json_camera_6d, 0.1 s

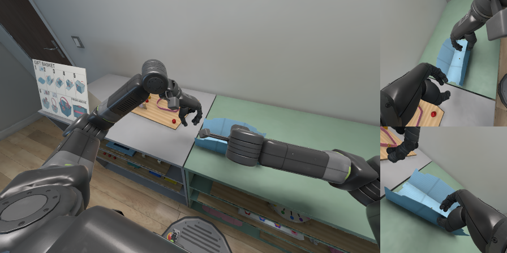R 166 71 504, 9 57 82, 38 -78 50, 22, tips 15 28 124, 22 65 125, 7 65 125, -10 40 60, -22 40 55. L 0 -16 507, -3 70 71, -92 26 -30, 22, tips 15 -28 124, 23 -66 126, 6 -65 125, -10 -40 66, -21 -39 60. Base. Head 22 44. Camera 509, -2 -69 -73
{"right": {"position": [0.166, 0.071, 0.504], "rotation": [-0.920, -0.266, 0.287, 0.381, -0.779, 0.498], "gripper": 0.022, "thumb": [0.015, 0.028, 0.124], "index": [0.022, 0.065, 0.125], "middle": [0.007, 0.065, 0.125], "ring": [-0.010, 0.040, 0.060], "little": [-0.022, 0.040, 0.055]}, "left": {"position": [0.000, -0.016, 0.507], "rotation": [0.394, 0.665, -0.635, -0.919, 0.262, -0.295], "gripper": 0.022, "thumb": [0.015, -0.028, 0.124], "index": [0.023, -0.066, 0.126], "middle": [0.006, -0.065, 0.125], "ring": [-0.010, -0.040, 0.066], "little": [-0.021, -0.039, 0.060]}, "base": [0.000, 0.000, 0.000], "head": [0.378, 0.764]}

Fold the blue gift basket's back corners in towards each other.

{"right": {"position": [0.166, 0.070, 0.504], "rotation": [-0.920, -0.266, 0.286, 0.380, -0.779, 0.498], "gripper": 0.023, "thumb": [0.015, 0.027, 0.124], "index": [0.023, 0.066, 0.125], "middle": [0.007, 0.066, 0.125], "ring": [-0.010, 0.041, 0.062], "little": [-0.021, 0.039, 0.059]}, "left": {"position": [0.000, -0.016, 0.507], "rotation": [0.394, 0.665, -0.635, -0.919, 0.262, -0.295], "gripper": 0.022, "thumb": [0.015, -0.029, 0.124], "index": [0.023, -0.065, 0.125], "middle": [0.006, -0.065, 0.125], "ring": [-0.010, -0.040, 0.066], "little": [-0.021, -0.039, 0.060]}, "base": [0.000, 0.000, 0.000], "head": [0.378, 0.764]}
